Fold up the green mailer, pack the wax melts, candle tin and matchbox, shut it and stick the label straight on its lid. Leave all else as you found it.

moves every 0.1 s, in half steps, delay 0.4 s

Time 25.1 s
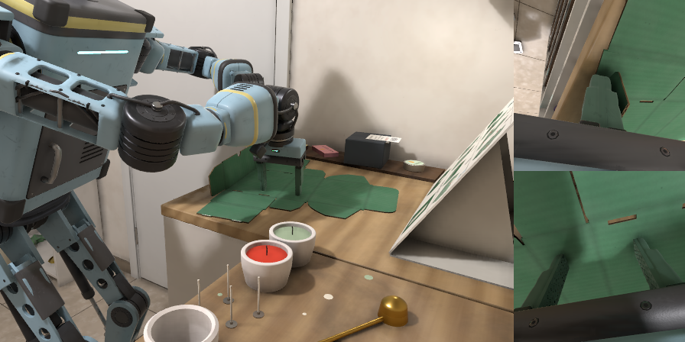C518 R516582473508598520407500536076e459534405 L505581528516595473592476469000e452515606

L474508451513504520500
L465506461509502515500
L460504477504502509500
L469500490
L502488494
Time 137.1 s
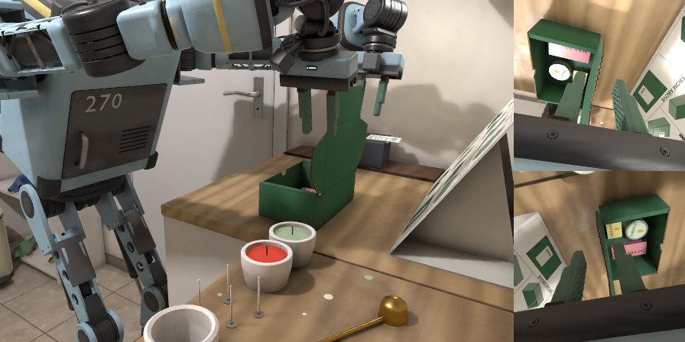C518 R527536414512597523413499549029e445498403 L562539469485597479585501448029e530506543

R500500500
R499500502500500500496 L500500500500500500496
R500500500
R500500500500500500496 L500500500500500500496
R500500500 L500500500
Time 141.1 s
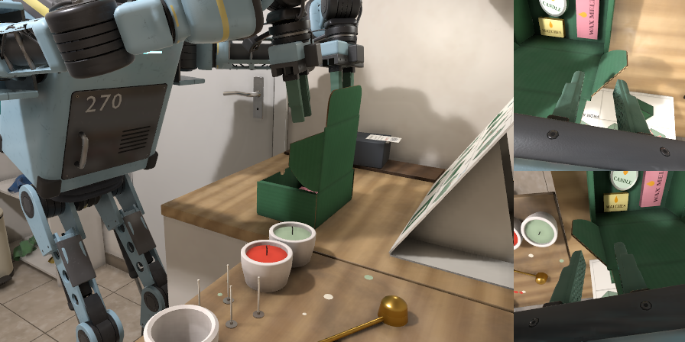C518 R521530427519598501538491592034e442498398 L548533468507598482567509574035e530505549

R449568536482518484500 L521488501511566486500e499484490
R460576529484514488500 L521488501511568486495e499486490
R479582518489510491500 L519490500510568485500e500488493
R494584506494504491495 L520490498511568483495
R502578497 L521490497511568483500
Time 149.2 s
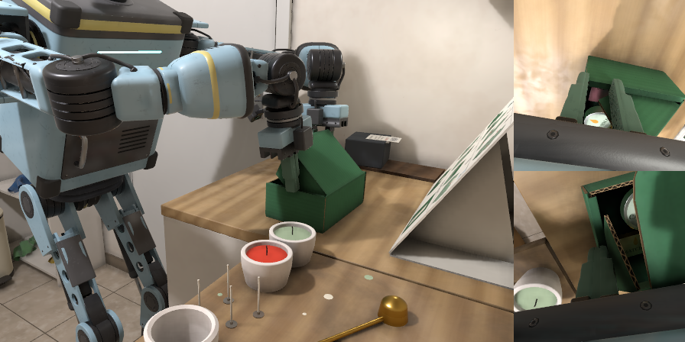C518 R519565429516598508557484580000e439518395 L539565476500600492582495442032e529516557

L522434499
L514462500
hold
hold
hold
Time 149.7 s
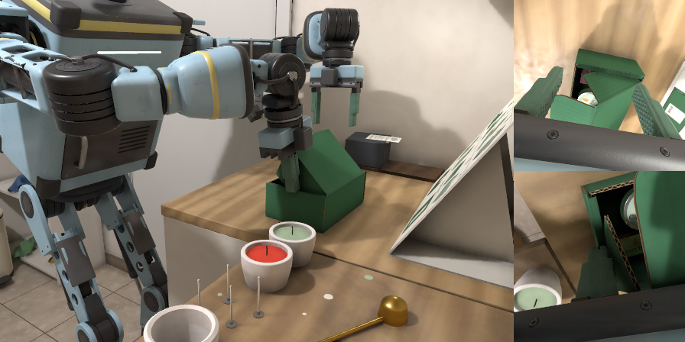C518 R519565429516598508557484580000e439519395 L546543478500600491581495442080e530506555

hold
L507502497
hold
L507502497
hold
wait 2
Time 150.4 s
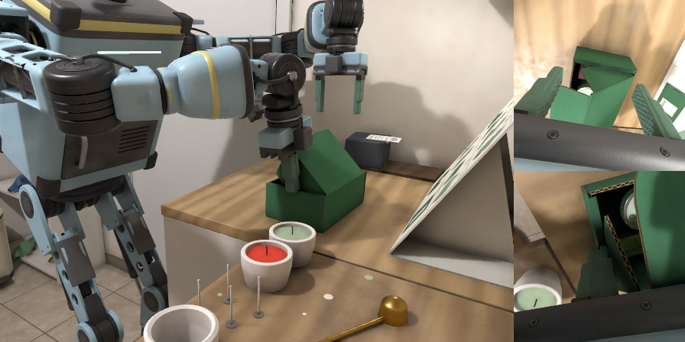C518 R519565429516598508557484580000e439518395 L548538478500600491581495442080e530504554

L487508480503500499504
L470512457504500500509
L455518441507500500500
L450520433509500501506
L447520431509500501500
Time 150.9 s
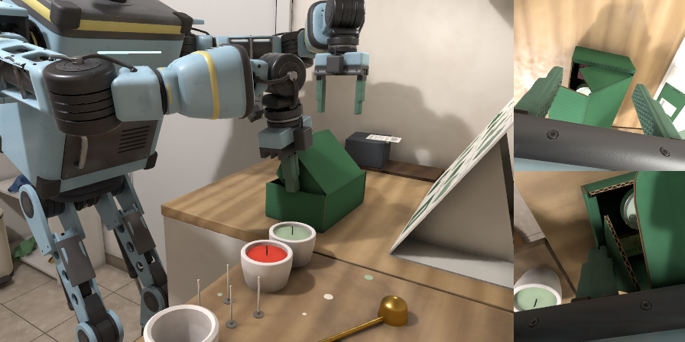C518 R519565429516598508557484581000e439518395 L548538477500600491581495442080e530504554

L452522434507500500500e492498431
L468532454504500500500
L486542474502500501491
L500548488
L510548492500500500477
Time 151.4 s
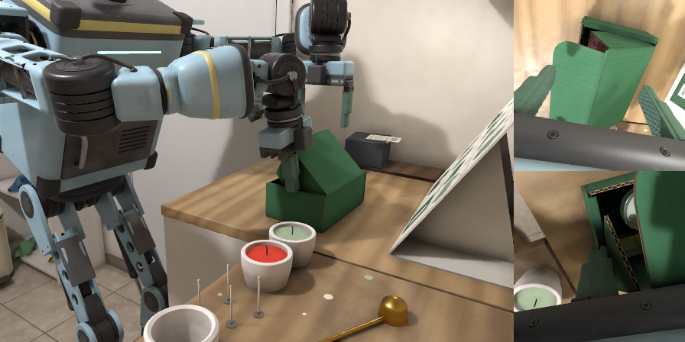C518 R519565429516598508557484581000e439518395 L535542461500600498581499442095e530505538

L516544489
L520542487498500499489
L516540489494500494500
L510540495491500487500
L506536499487500483497
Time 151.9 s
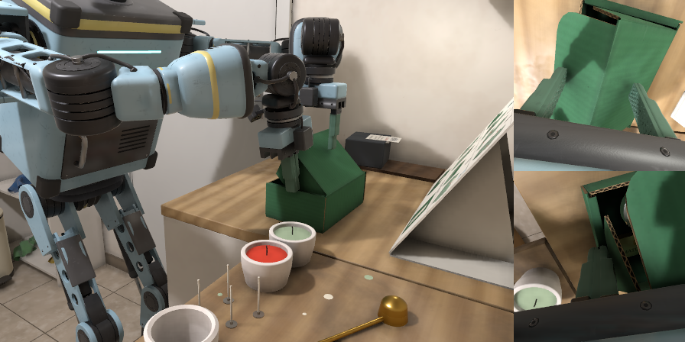C518 R519565429516598508557484580000e439518395 L532553455500600500581500442069e529509531

L502532501487500483500
L502524501492500490500
hold
hold
hold
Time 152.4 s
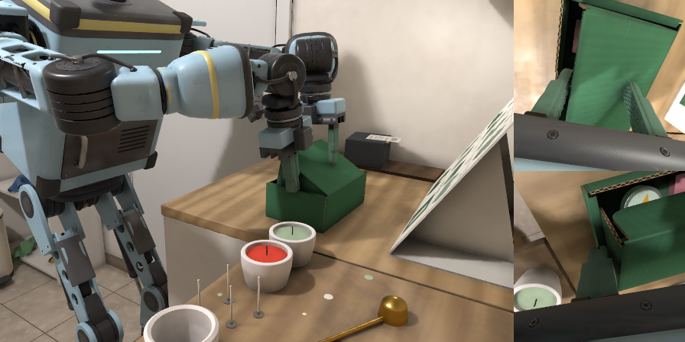C518 R519565429517598508557484580000e439518395 L534561454511599492580487442060e529513534

L494512506506500509523
L484518514511502516531
L480524516511502516500
L485526512508500510514e500504500
L490528508506500506500
L493526507
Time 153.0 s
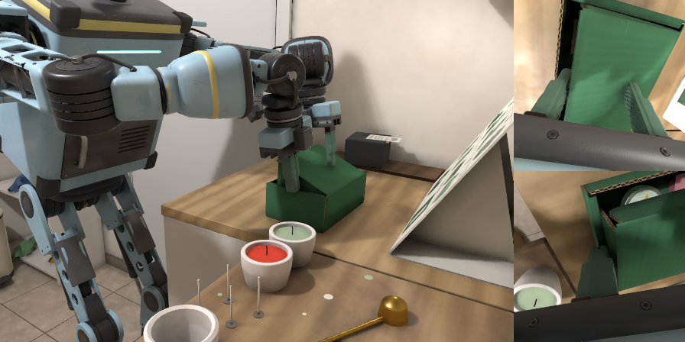C518 R519565429517598508557484580000e439518395 L533563455512599491580485442065e529515536

L493528507
L493528507
L493528507
hold
hold
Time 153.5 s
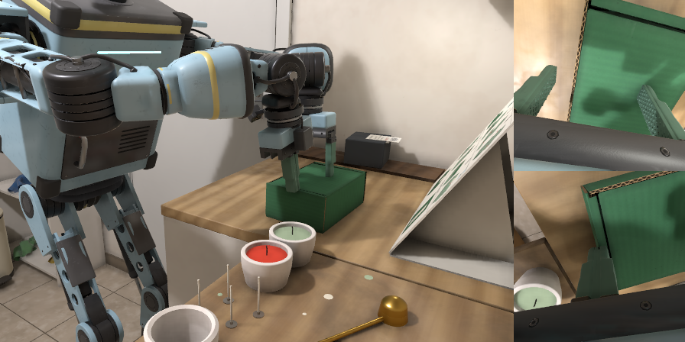C518 R519565429516598508557484580000e439518395 L529568457506600496580493441093e529516536

R487508509500502500500e493496489 L495506508
R473490516e485494479 L495486508
R461468520501502498500e481490474 L500460507
R456446513 L502438504
R450432492499502494500 L500434504
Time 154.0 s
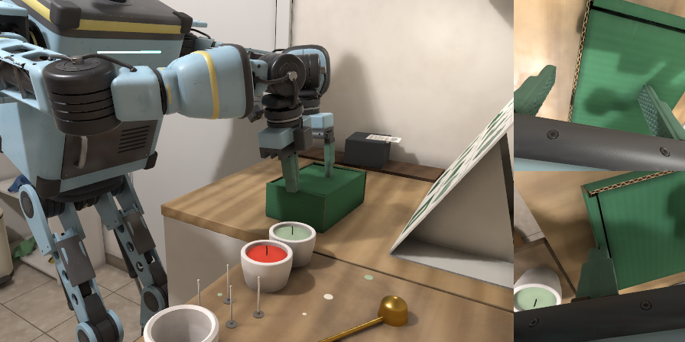C518 R519565429517598508557484580000e439518395 L529568457509599494580489441095e529517537

R449434475494502494500 L505442508503496499495
R467458477 L532464528504476486500
R488486493498500499500 L560488552507456471493
L574502566508446465500e504484535
L576502567509444463493e502484530
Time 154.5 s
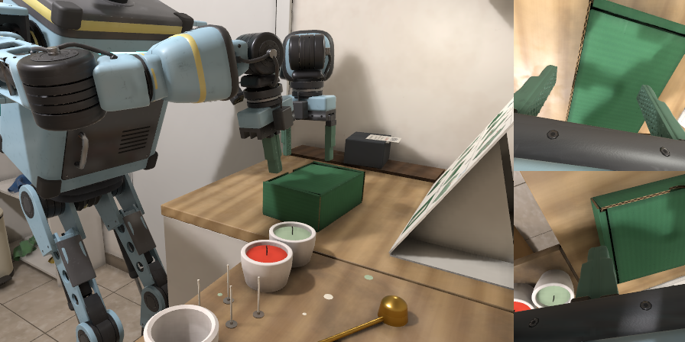C518 R509555431519598508558482579000e433515387 L529557459505600497580494441093e530512537

L574500566509444463500e501486524
R499502497 L572498567509444463494e501476522
L572498569509444463500e500466512
L569498570511444464493e498458506
L569498570511444464500e497454498
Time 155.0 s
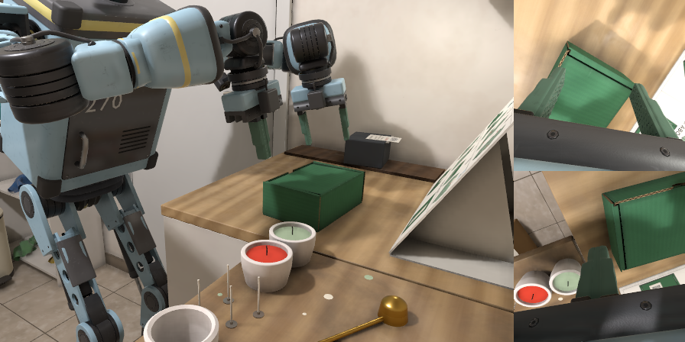C518 R505549428522597505558483579000e429512384 L544552472528596509593475473074e530507544

L568496569509444463494e496464491
L568496569509446463500e496470488
L565498569509446463493e498488480
L565496569509444463500e500508481
L560496566508446465496e502516475
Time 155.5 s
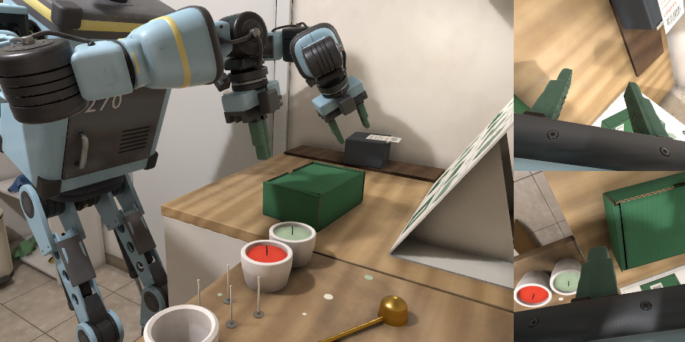C518 R505549428521598505558483579000e429512384 L563552491547580537582445517061e530497546

L551498558508454469500
L540498545506464475500
L523500524504480486500
hold
hold
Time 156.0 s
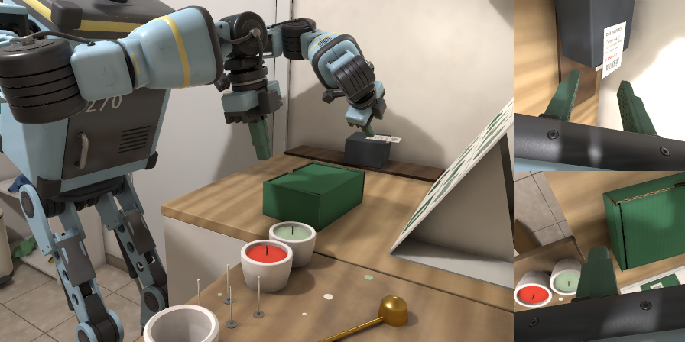C518 R505549428521598505558483579000e429512384 L580551509544560567542420544044e530496542

hold
hold
hold
L499500502
L497500501
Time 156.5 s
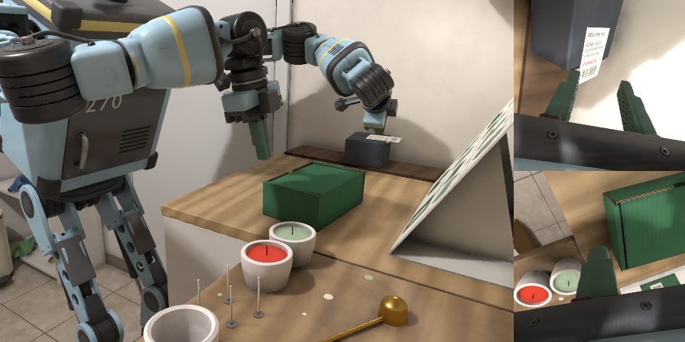C518 R505549428522598505558483579000e429512384 L585550515538553576524415547044e530498539

hold
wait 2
L517516496513498494497
L534530491527498487494
L542540486535500482500
L542540489536500480496
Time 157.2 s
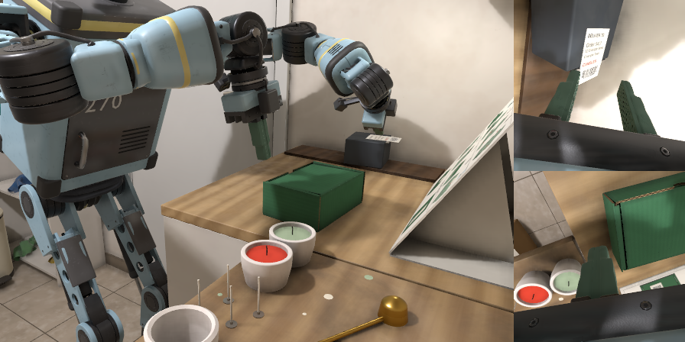C518 R505549428521598505558483579000e429512384 L585550516538553576524415547044e530498539

L535538505532500483500
L527532522527502487497
L521524530521502490500
L516518531514502492500
L513512527509502494500
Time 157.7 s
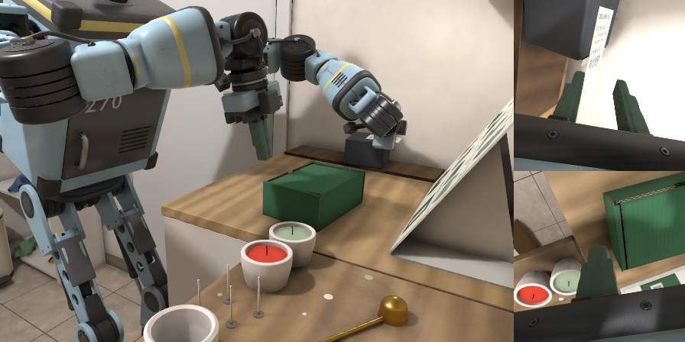C518 R505549428521598505558483579000e429512384 L593557513542530586513405527034e527510522

L512506526507500497500
L507502519
hold
hold
hold
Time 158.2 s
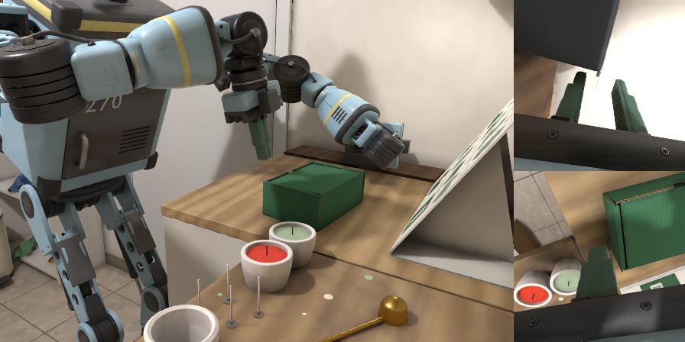C518 R505549428521598505558483579000e429512384 L598563520545510589505401509031e523521518

L500502500501500498469
hold
L500502500500500500500
hold
hold
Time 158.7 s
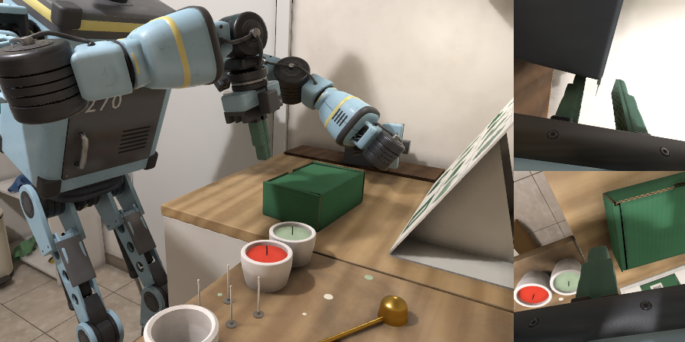C518 R505549428521598505558483579000e429512384 L599563523545509589504400508031e524522519

hold
L500500500
L503492499
L505482496
L510472495
L511466493
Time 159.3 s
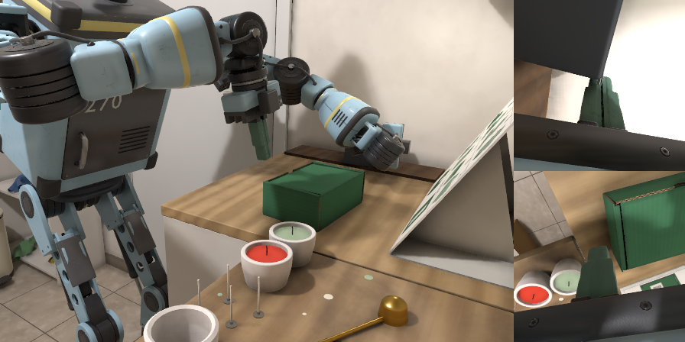C518 R505549428521598505558483579000e429512384 L599563523545508589504400507000e523522519

L510458488
L506454483
L499452478
L496460481
L496480491
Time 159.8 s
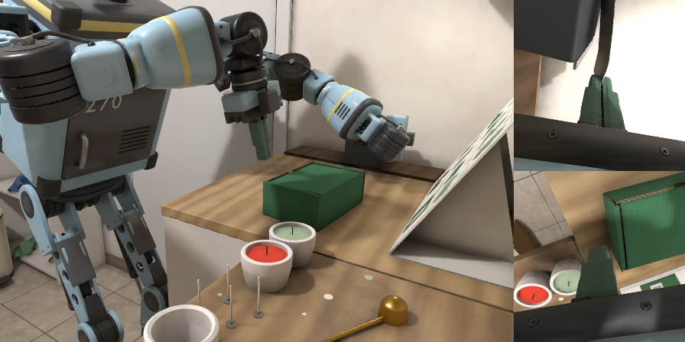C518 R505549428521598505558483579000e429512384 L601557521545509589504400508000e524520518

hold
hold
hold
L496498483498514503500
L491496469496528507500
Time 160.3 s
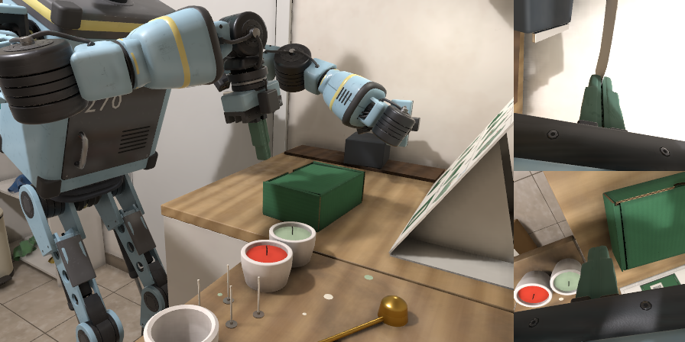C518 R505549428521598505558483579000e429512384 L601548517545509589504400508000e524514517

L487494461494538510500e518436549
L483496452491546514500
L480496442491552514500
R504500493499490502500 L476496433490558515500
R511494483493472503500 L472496421488568519500
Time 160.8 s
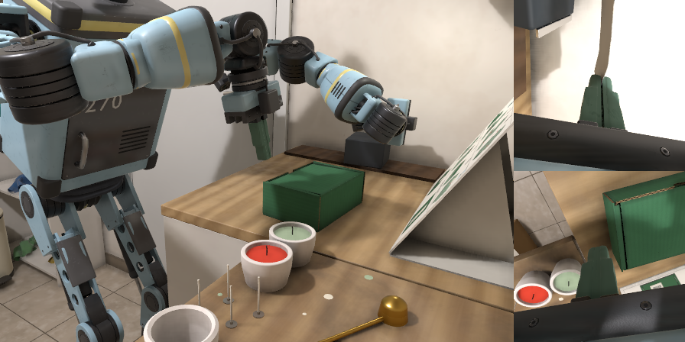C518 R505549428521598505558483579000e429512384 L600547513556512582508401509000e526509522

R516490470488454504500 L465494409487576520500e505470574
R521490463484444506500 L457496404491578518500
R524490458483438508500 L450496400493578515500
R525488457484436506500 L441496394493580512500
R525490457484436506500 L432496391496582507500e499508554
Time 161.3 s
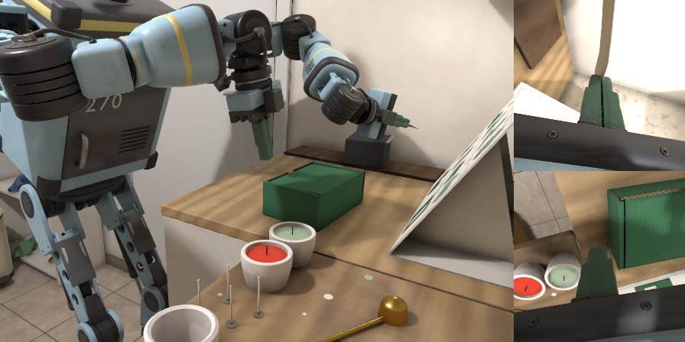C518 R506548426519598505547486587000e430511384 L594546495587529539528404508000e529494537

R525488457483436508500 L422496387497582501500e500514538
R527488458483436508500 L415498387498582499500e499508523
R528490456484436506500 L412502388499582497500e500502512
R524490458484440506500 L406500391498584496500e501504503
R521488463485448505500 L397502397497584498500e502510497
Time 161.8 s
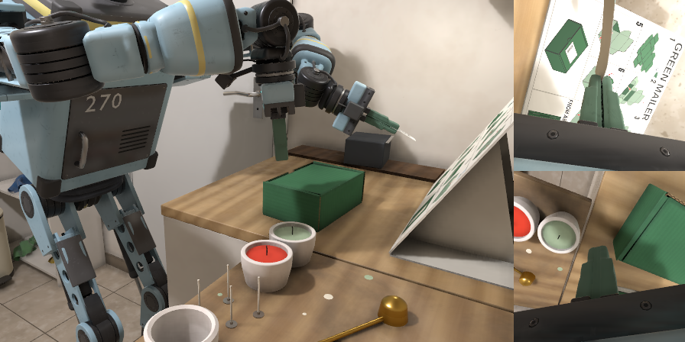C518 R513546414512599499492502600000e434506388 L578545467587540471538408487000e529492553

R515494476491464504500 L386506411495582497500e504524493
R507496488494482501500 L374506425492580497500
L382508444492570497500
L407506460492554497500
L439506476494536498500
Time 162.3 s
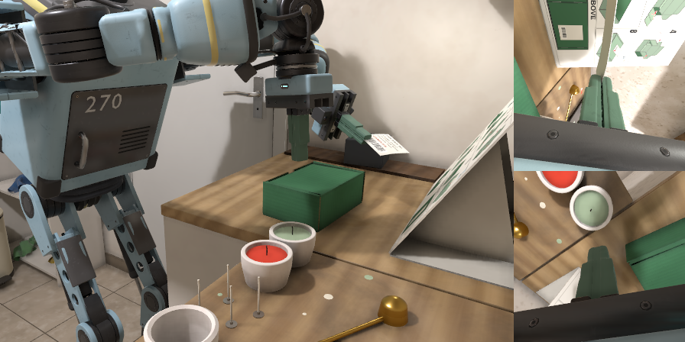C518 R519543404508599490442513581000e439501394 L552545439544537418518407468000e529493555

L476504489
hold
L500500500
hold
B500498504
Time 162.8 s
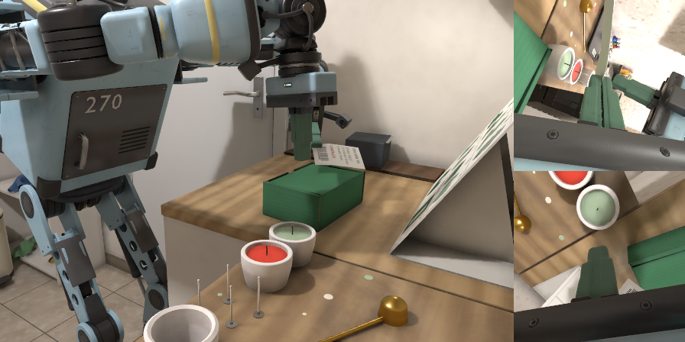C518 R520543403508599489439514578000e440500395 L528546427500531405500405469000e530503552

B500493518
R500500500 B500486536
B500479551
B500475559
B501475561
B501478554
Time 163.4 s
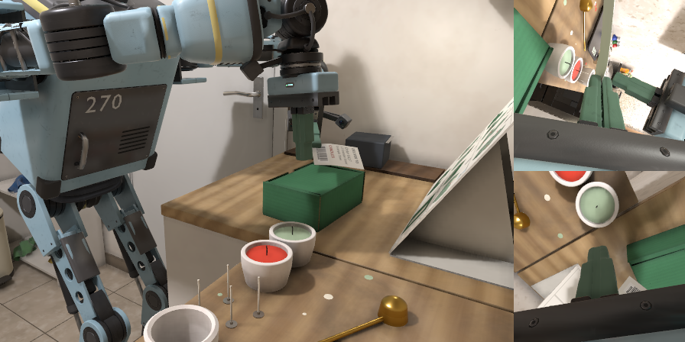C518 R520543404508599489438514577000e441500395 L528546428501531405500405469000e529504554

B500484541
B500491523
hold
hold
hold
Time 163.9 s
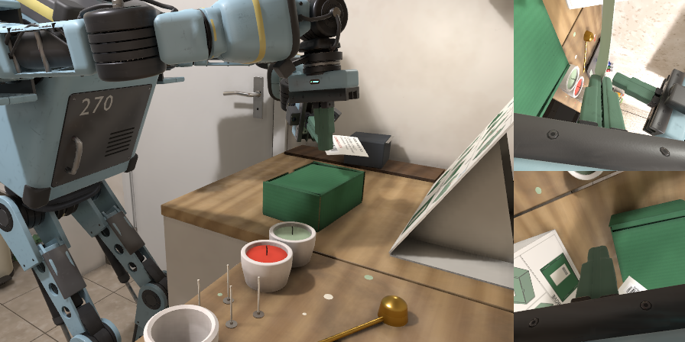C518 R532543421511599491423514562000e456500396 L535546447521531407507405470000e510504569

hold
hold
L497502505494522501500
L495504511490544501500
L496508521488554500500
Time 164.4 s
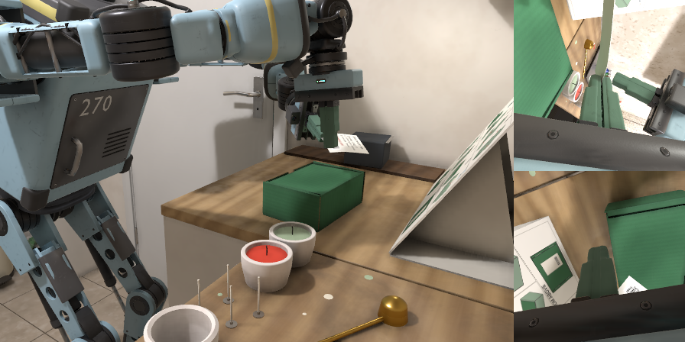C518 R535543425511599491420514559000e459500396 L536546451525531408508405470000e506504572

L493506522486558500500
L492508523485560502500
L491512522485562502500
L490516520486560503500
L487528513488554504500
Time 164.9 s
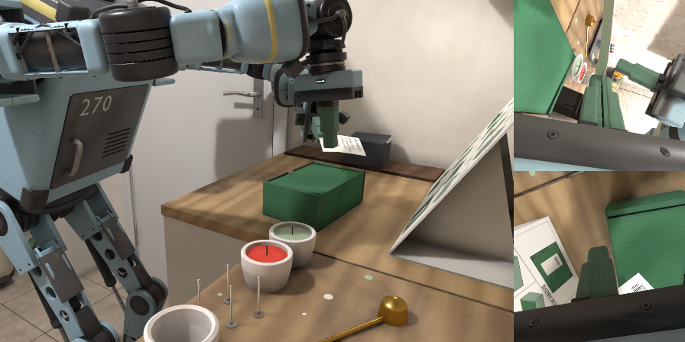C518 R534543425511599491420514559000e459500396 L535547453500526403502403474000e504514574

L486538508488546504500
L487530501492530505500
L493514500
L497502501500504500500
hold
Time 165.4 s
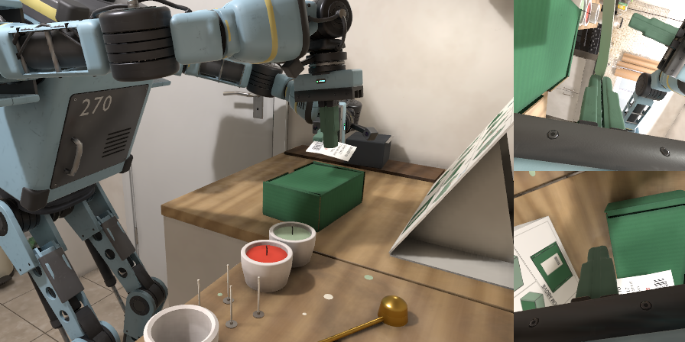C518 R534543425511599491420514559000e459500396 L533551458450513414494401489000e507525557

hold
R511510524 L498518496
R522518552500502500500 L493536496
R530528576500504500500 L494540498
R533534582 L500530500
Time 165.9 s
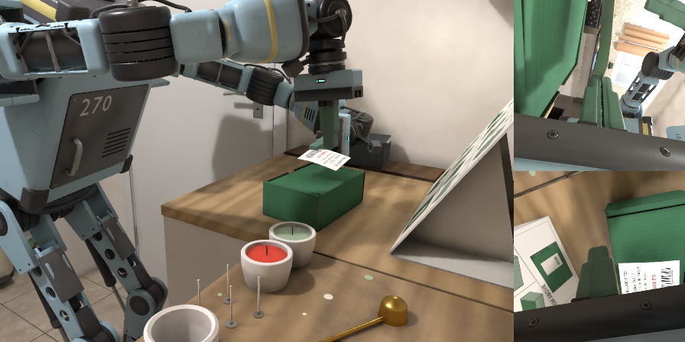C518 R534543425511599491420514559000e459500396 L531555459438508422495400493000e507529547

R524548570500502500500 L500516500
R517558548
R508558524
R504552509
R502540501
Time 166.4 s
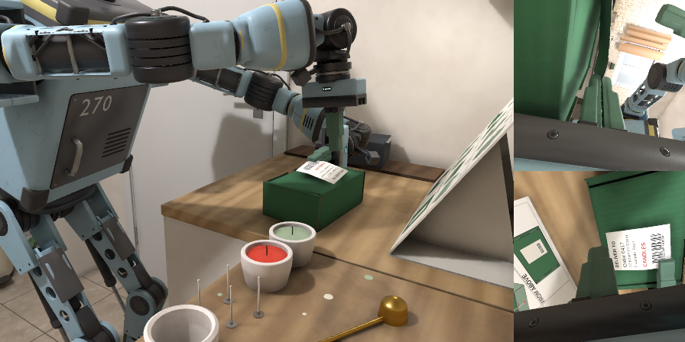C518 R539547437511599492421514560000e464502412 L530562458438509422495400493000e505532544

R501532503
R501524503 L500500500
R500522500
hold
hold
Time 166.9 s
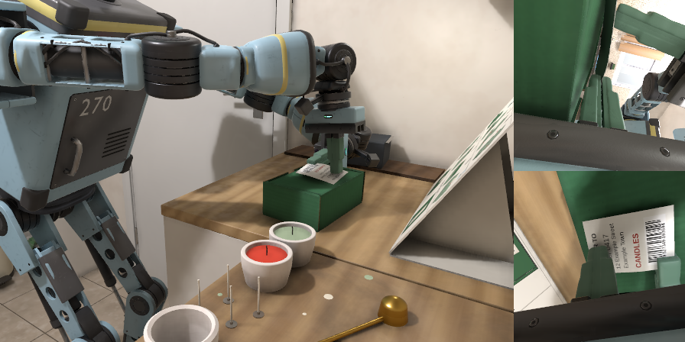C518 R542561446510599491422513561000e465509421 L530563458438509422495400493000e505533544

L500496500500500500511
L499492502
L490492515e504488531
L482498531501500498500
L473500542509500494500
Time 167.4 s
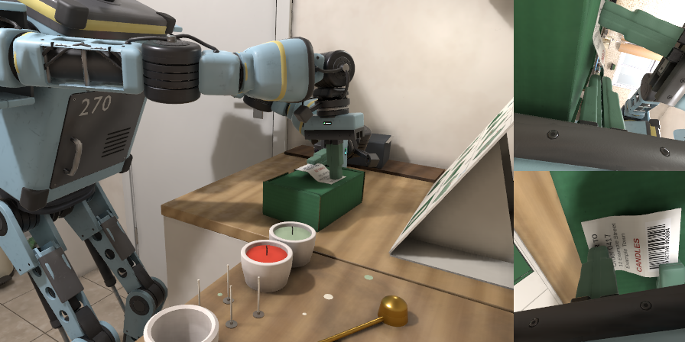C518 R542565447511599492422514561000e465511421 L530563458439509422495400493000e505533544

L466504542517500487500
L467512534523500482500
L472526522523500482489
L483540501515500488500
R498514499 L492546483
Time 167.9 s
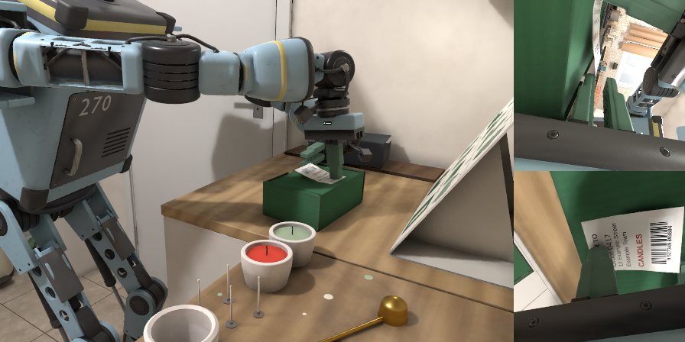C518 R542565447511599492422514561000e465511421 L526562464439512422493401490011e506530555

R492514505 L503538476
R484514511e498502480 L511522476
R473514521 L510508485
R464516527
R463516529
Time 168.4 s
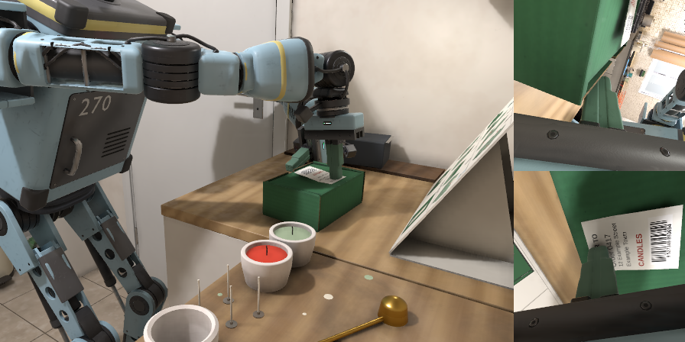C518 R542565447511599492422514561000e465511421 L519570467441531425481405476000e505526563

R462516530
R462516530
R462514530
R460516534 L503498495
R465514530
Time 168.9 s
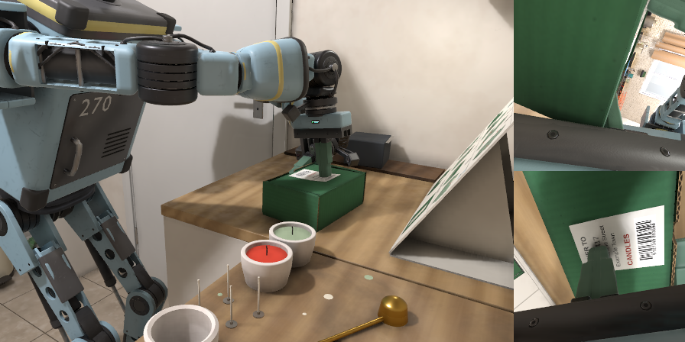C518 R537565451512599491422515561000e464511414 L521573464441531425481405476000e506528559

R476514520
hold
hold
R495512504 L506484513500504500500
R499512502 L508468529501508498500
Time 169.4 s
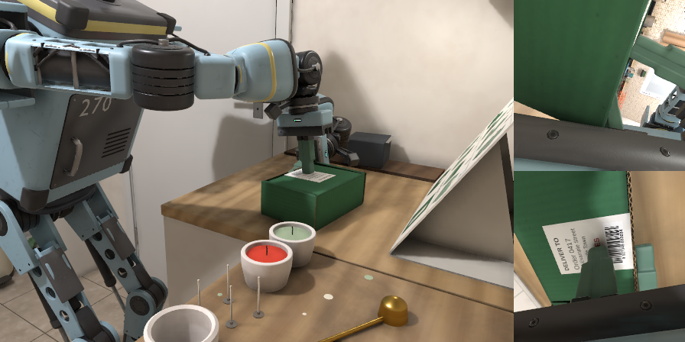C518 R529565457513599491423516561000e464512410 L521573464441531425481405476000e506528559

L518450535501502498500
L530446528503494499500e502462527
L551456509503488499500e505468503
L563478490503486499500
L556504483501488498500
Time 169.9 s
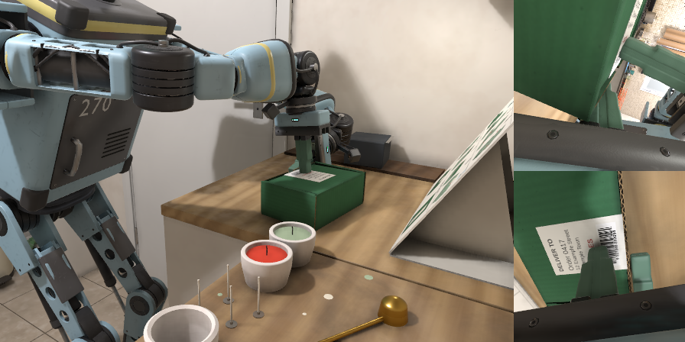C518 R528565458512599491422515561000e464513411 L521570466439531427480405476000e506526560

L540520485501492498500
L520528491
R499512502 L508524495
R502512497
R508512491 L500506500
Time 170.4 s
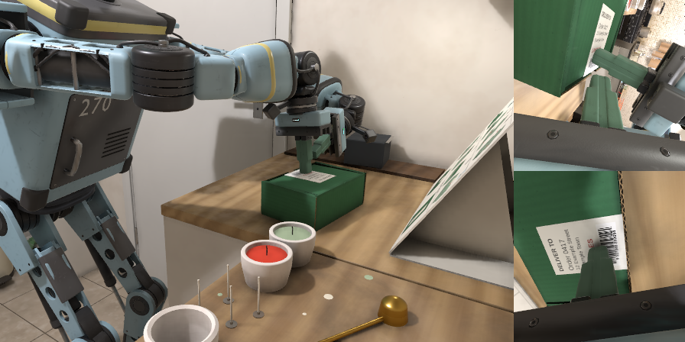C518 R528565457511599491422514561000e464513411 L534561469447534423481406472000e507521559

R513512487
R517512485
R518512483 L503502499
R516510482
R511510486
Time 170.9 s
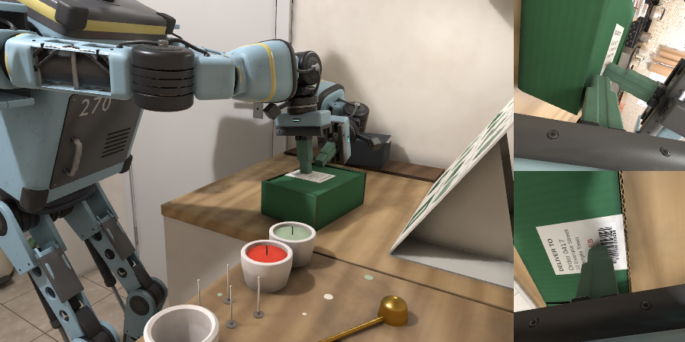C518 R528565457511599492422514561000e464513411 L536565467448534422481406472000e507523556

hold
hold
hold
L503508499
L503512499
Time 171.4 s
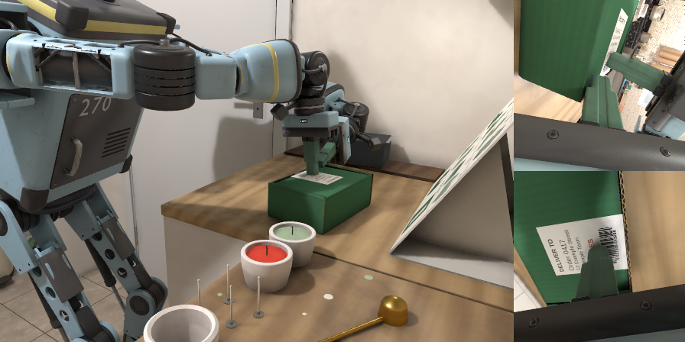C518 R532565455511599492422513561000e464513412 L536565467448534422481406472000e507523556

hold
hold
L500510500
R504510493
R509510489
R515512484
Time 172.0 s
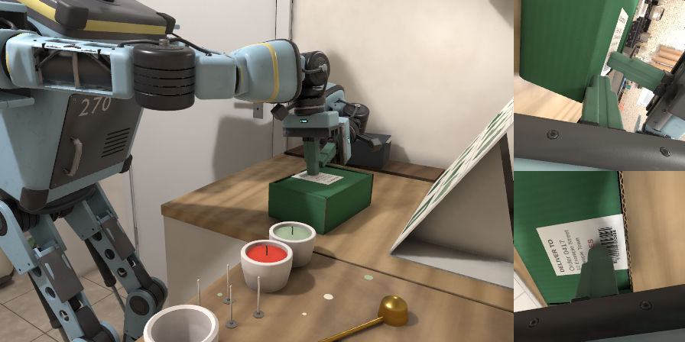C518 R532565455511599492422513561000e464513412 L536566467448534422481406472000e507524555

R517512480
R518512478
R520512475
R520512475
R515512481
hold
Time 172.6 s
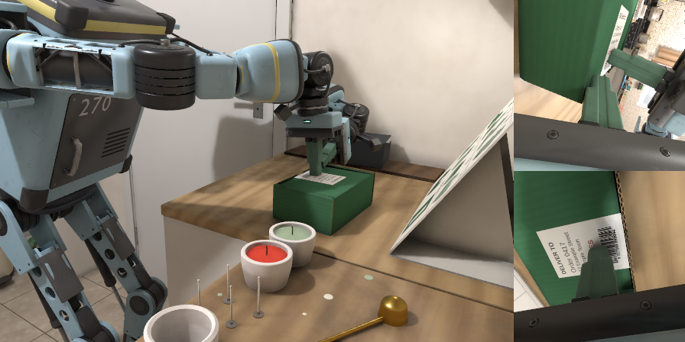C518 R533565454510599493421512560000e464513413 L537566467448534421481406472000e507524555

hold
hold
R503502492
R499492497497504498510 L498508503
R503474495499514497508 L498492503
R511462493503528495512e502474501 L496476502
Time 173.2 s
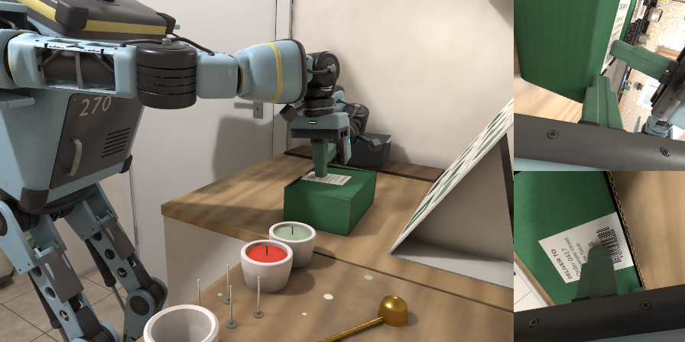C518 R535565452510599493421512561000e464512414 L537566467448533421481406473000e507524555

R516470489505548492500 L479470496500496500500
R517488487508564491506 L457484489496492502500
R520498487508572491500 L452508486495490504500
R519500488509574489506 L461528480496492502500
R519502488509574489500 L474540477
